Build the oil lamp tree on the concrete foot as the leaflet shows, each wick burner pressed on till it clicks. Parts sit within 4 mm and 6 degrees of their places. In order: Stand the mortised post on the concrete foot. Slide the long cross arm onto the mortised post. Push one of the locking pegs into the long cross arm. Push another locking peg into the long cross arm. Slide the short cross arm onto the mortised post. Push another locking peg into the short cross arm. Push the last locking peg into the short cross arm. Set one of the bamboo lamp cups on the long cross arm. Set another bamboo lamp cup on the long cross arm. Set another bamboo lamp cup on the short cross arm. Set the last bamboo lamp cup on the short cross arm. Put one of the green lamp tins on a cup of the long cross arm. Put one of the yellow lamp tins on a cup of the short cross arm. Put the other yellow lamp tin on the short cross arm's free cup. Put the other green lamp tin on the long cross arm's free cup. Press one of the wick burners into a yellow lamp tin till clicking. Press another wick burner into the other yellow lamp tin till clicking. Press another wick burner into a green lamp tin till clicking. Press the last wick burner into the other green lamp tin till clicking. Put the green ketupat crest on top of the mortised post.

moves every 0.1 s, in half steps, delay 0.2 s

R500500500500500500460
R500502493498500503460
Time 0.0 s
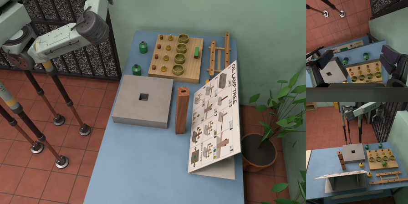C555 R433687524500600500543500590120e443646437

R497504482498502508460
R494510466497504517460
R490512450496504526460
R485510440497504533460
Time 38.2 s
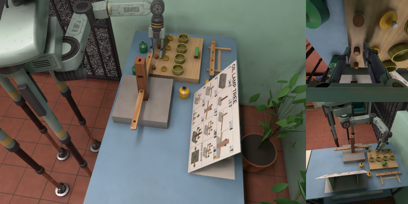C555 R501740501496595470599499485034e413684513

hold
hold
hold
hold
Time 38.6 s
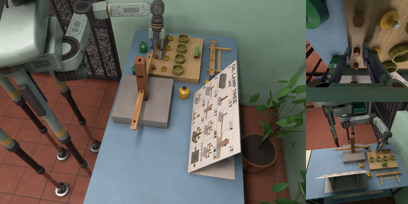C555 R501740501496595470599499485028e413684513

hold
R500500500500500500497
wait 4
R500484500
R500468500
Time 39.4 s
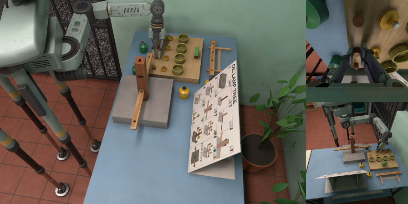C555 R501740501496595470599499485019e413684513

R500452500
R501442494500498500500
R510432468500492500500
R516430442500488500500
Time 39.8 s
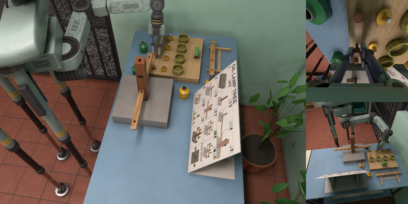C555 R501732500496595470599499485019e413680513

R522436420500486500500
R523446407499484502500e525474496
R518454404499484502500
R507454399498484499500
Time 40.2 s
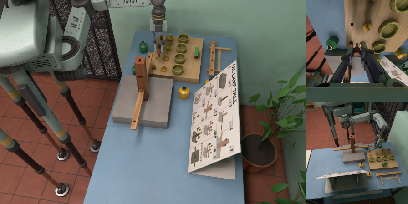C555 R505718487499595470600499495019e415672512

R488452400498486499500
R471452404498486499500
R454454410498484499500
R441460419497484501500
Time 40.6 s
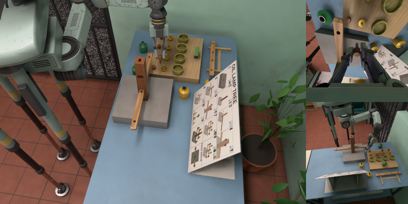C555 R505708465502595470600499506019e419665511

R434468423497486501500
R433476425497486501500e460478493
R448500443497488501500e470492496
R467522466499492502500e481502500
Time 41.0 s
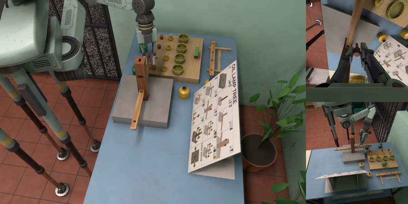C555 R492700446506595471598499518019e412657509

R486526485
R496522495
R500512500498500499500
hold
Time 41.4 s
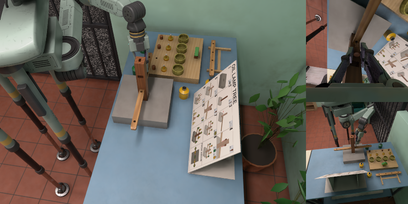C555 R486703440507595471597500523019e407656509

hold
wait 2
R500508496
R499518490
R500522493
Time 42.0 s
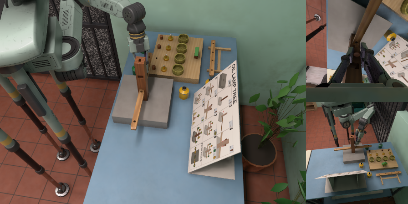C555 R486704440508595470597499523019e407657509

R499524497
R500530500
R500532500
R500526500
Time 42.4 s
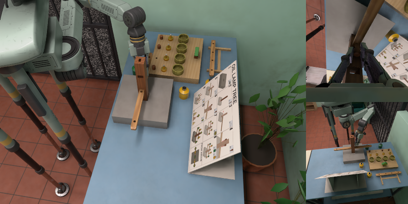C555 R485709438508595470597499523019e408658509

R500520500
R500510500
hold
hold
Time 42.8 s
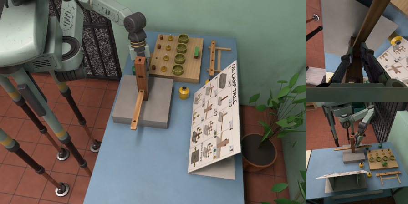C555 R486714438508595470597499523019e408660510

hold
hold
R500500500500498500509
hold
hold
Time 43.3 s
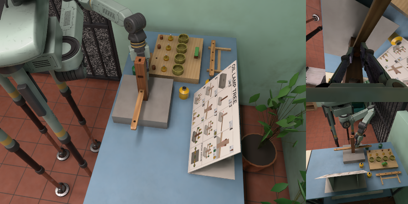C555 R486715438508595470597499523019e408660510

hold
hold
hold
R499488506
R499474513500502500500
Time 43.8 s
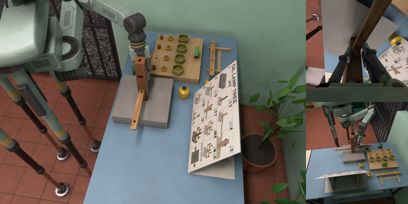C555 R486715438508595470597499524028e408660510

R500466519500508500500
R504468521500514500506
R509480524500524500500
R516494528502532501500
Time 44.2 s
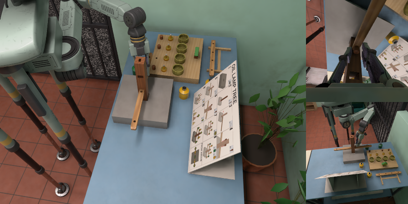C555 R486709441507595470598499520028e406659509

R519502527502536501500e537528508
R519504527500538500500e535528507
R518504529500538500500e532522505
R518504529500538500500
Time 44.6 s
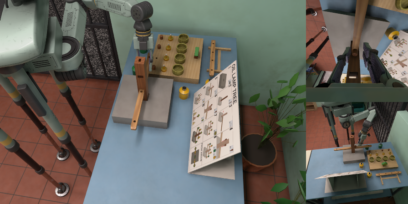C555 R489708447499595469600499495034e411663511

R518506529500538500500
R518506529502536501500
R518504529502536501500
R518504529500538500500
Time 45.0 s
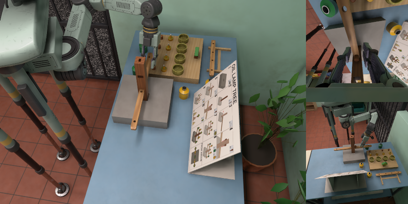C555 R493709454490595470594499467034e418667512

R518506529501538498500e524488495
R518506529501538498500e518456490
R518504529502536501500e519454488
R518506532502536501500e524476491
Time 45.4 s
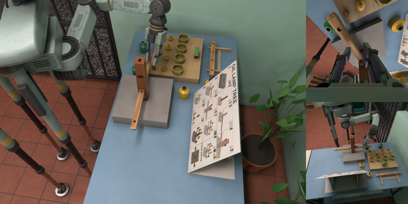C555 R496710460483595474583499444034e425668511

R518506532501538498500e522476490
R518506532501538498500e522476490
R519506530500538500500e526492492
R519508530500538500500e526492492
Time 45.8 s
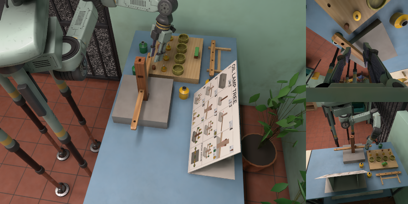C555 R500711466476595480564500423034e429661509

R518508529500538500500e521480489
R518508529501538498500e520486491
R516512528501538498500
R513518524500534500500
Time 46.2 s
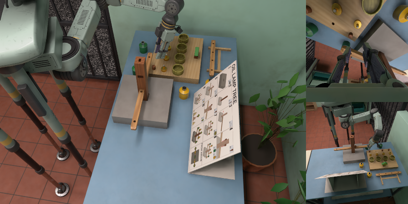C555 R504713474471595488536499407034e435658507

R503532518502524501500e507494497
R494548510503514499500e497488498
R486556503501506498500e490508506
R484554500e488520509
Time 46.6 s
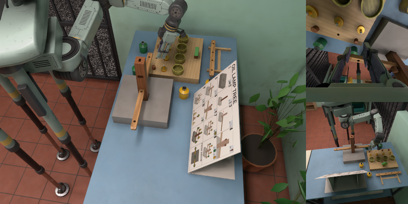C555 R506719479469595495515500401034e438658506

R487540499
R494522499
R497510498500500500500
hold
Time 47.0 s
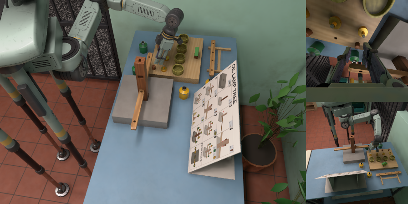C555 R503729479469595496513500401034e436660507

hold
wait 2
R496512500
R491528499500502500500
R487542499
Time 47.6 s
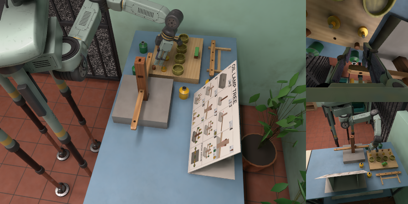C555 R503730478469595496513500401034e436661507

R485544498
R489534498
R494522499
hold
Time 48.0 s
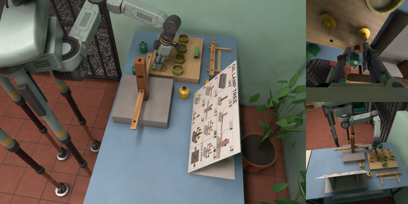C555 R500737478469595496512500401034e435664509

hold
R500500500500500500482
hold
hold
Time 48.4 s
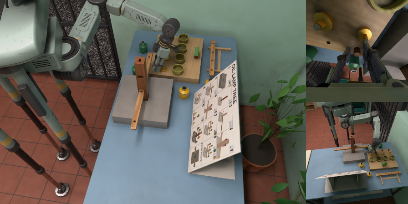C555 R500740478469595496513500401034e434666509

hold
hold
hold
hold
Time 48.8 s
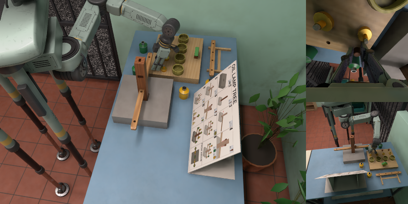C555 R500740478469595496513500401019e434666509

hold
R500484500
R500470500
R499462502
R500462500
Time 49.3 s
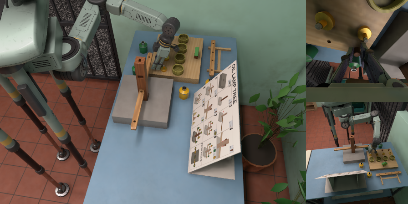C555 R500739478469595496513500401019e434665509

R504468500
R509470501
R521460501
R529444499
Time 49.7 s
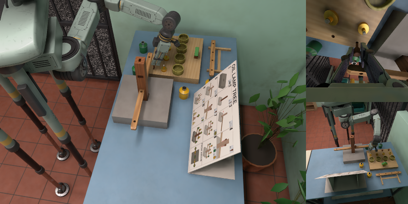C555 R500731478469595496512500401019e433661508

R532436489500506500500
R526438476500514500500
R515452448500524500500
R502466422500534500500
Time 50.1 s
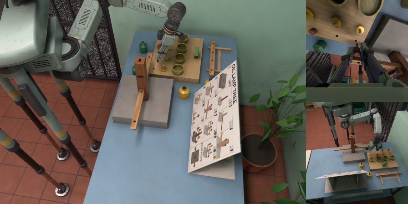C555 R506718477469595497509500400019e438656506

R497476407500538500500
R496480402500538500500
R496482397500538500500
R495484399500538500500
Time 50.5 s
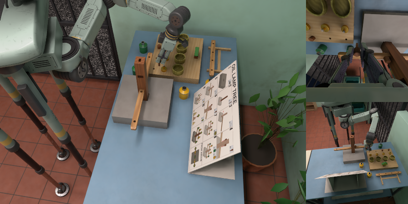C555 R507711459470595505484500401019e445651501

R493486403500538500500
R489486405499538502500
R485486407499538502500
R481488414498536499500
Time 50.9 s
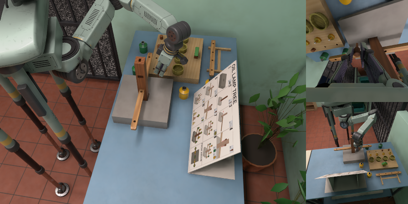C555 R506708440472595513460501409019e457648494

R472488425498536499500
R463488436499538502500
R456488453499540502500
R450488470500538500500
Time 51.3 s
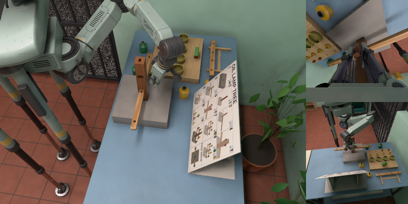C555 R502705421477595520435501424019e467646485

R449488488500536500500
R450490498499538502500
R459494506499538502500
R470498508499536502500
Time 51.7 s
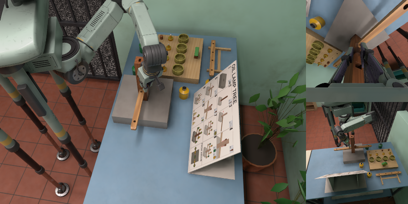C555 R490702414485595527414501449019e469644482

R483502506499530502500
R491506504500524500500
R497512501500514500500
R500514500
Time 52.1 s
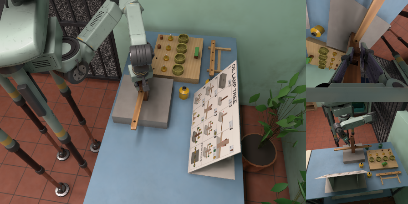C555 R484702415492595530404500472019e468646485

R500510500500502500500
R500502500
hold
hold
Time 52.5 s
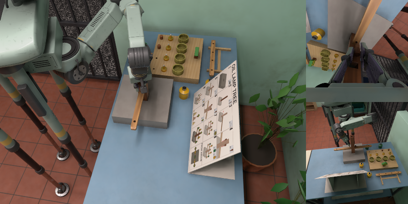C555 R484704415494595530403501477019e469648485

hold
R501508505
R504518509
R503522507
R502524504
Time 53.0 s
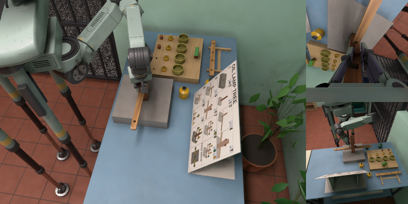C555 R484705416493595530403501477019e468648486

R500528500
R500532500
R500528500e509520501
R500520500
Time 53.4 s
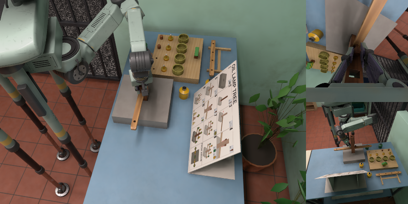C555 R484710417493595530403501477019e469651487

R500510500
hold
hold
R500500500
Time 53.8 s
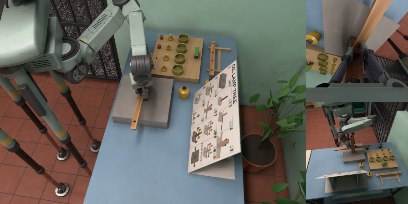C555 R484715417493595530403501477019e470654487

hold
hold
hold
R500500500500500500509
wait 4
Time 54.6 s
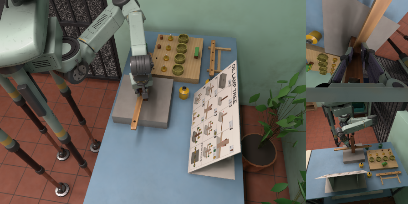C555 R484715417494595530403501477026e470654487

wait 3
R501486494
R501472487
R503466483
R508470484500502500516
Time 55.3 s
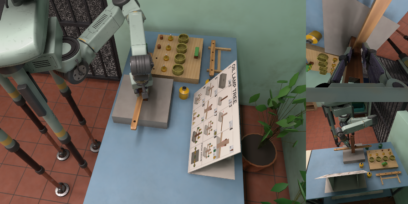C555 R485714416494595530403501477028e470653487

R524482475497504501500
R544498466496504500500
R561510464496506500500
R569516474496508500500
